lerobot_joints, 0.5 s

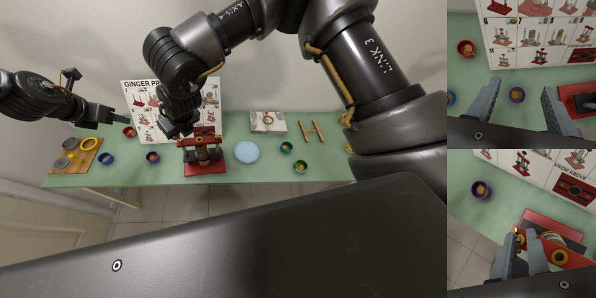R joints 112 -4 -104 112 -64 -7 -5, 454 64 243, 31 21 -93, 52 -86 -2, 14. L joints 119 50 -116 128 -56 -12 -39, 528 255 278, 48 -22 -85, -42 -91 0, 53. Torso joints 768. Base. Camera 116 -15 649, 51 -11 -85, -21 -98 0
{"right_j1.pos": 112.3, "right_j2.pos": -3.5, "right_j3.pos": -104.1, "right_j4.pos": 112.3, "right_j5.pos": -64.4, "right_j6.pos": -6.8, "right_j7.pos": -4.8, "right_grip.pos": 13, "left_j1.pos": 119.4, "left_j2.pos": 49.8, "left_j3.pos": -115.9, "left_j4.pos": 127.9, "left_j5.pos": -56.2, "left_j6.pos": -12.1, "left_j7.pos": -39.4, "left_grip.pos": 48, "t1.pos": 768.0, "forward.pos": 0.0, "left.pos": 0.0, "turn_left.pos": 0.0}

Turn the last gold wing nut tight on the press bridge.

{"right_j1.pos": 111.5, "right_j2.pos": -6.4, "right_j3.pos": -105.0, "right_j4.pos": 94.9, "right_j5.pos": -69.8, "right_j6.pos": 17.9, "right_j7.pos": -11.0, "right_grip.pos": 0, "left_j1.pos": 119.3, "left_j2.pos": 49.8, "left_j3.pos": -116.0, "left_j4.pos": 127.8, "left_j5.pos": -56.2, "left_j6.pos": -12.1, "left_j7.pos": -39.6, "left_grip.pos": 48, "t1.pos": 768.1, "forward.pos": -0.1, "left.pos": 0.0, "turn_left.pos": 0.0}
